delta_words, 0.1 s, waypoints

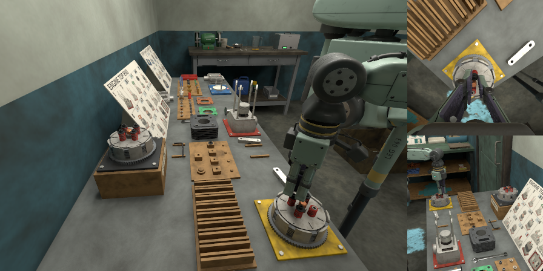R 211 322 315, 0 100 -1, 56 0 83, 12. Base. Camera 431, 0 51 86, 100 -1 0

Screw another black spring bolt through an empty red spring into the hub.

R left 1 away 1 ccw 42 B500500500
